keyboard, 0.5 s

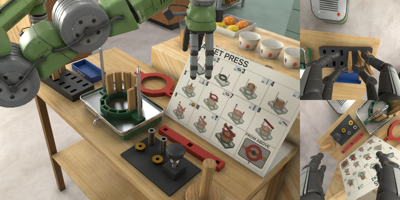R 123 384 722, 0 100 0, -4 0 100, 126, tips 18 -74 147, 18 74 147, -18 74 147, -18 -74 147. L -405 582 1103, 0 100 0, -73 0 68, 53, tips 18 34 147, 18 -34 147, -18 -12 148, -18 11 148. Base. Camera 728, 0 58 81, 100 -1 0

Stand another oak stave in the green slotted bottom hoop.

L> d35 r47 s30 e4
